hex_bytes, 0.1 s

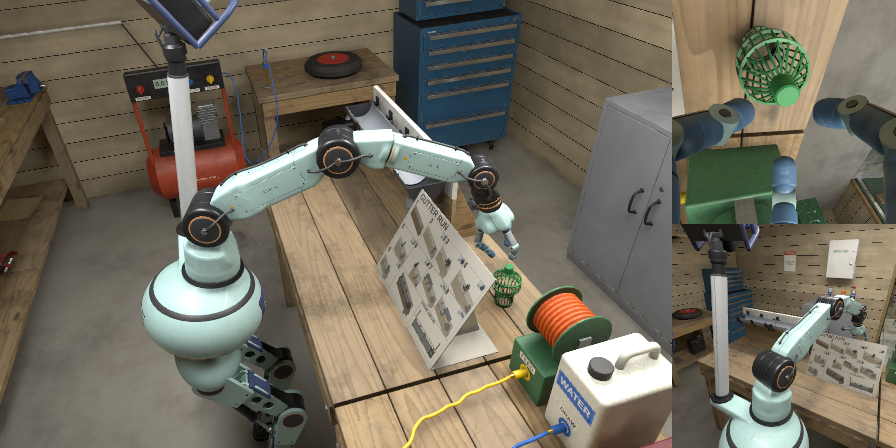R 390 874 1064, 33 94 -3, 94 -33 -8, 44, tips 0 -30 147, 26 15 146, -26 15 147. Base. Camera 1068, -4 58 81, 100 6 0

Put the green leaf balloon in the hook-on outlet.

7FE7FD843800800800B0A800800800800800800800800800800800800
